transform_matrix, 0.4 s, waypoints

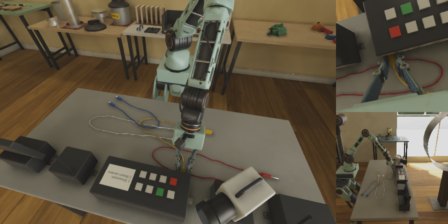R 586 129 850, 38 0 -92, 0 -100 0, 20. Base. Camera 828 125 1398, -68 -15 -72, -22 98 0
matrix: 0.925 -0.005 0.381 0.586 -0.004 -1.000 -0.003 0.129 0.381 0.001 -0.925 0.850; gripper: 0.020
base: 0.000 0.000 0.000

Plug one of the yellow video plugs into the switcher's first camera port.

matrix: 0.928 -0.005 0.373 0.584 -0.004 -1.000 -0.003 0.128 0.373 0.001 -0.928 0.850; gripper: 0.032
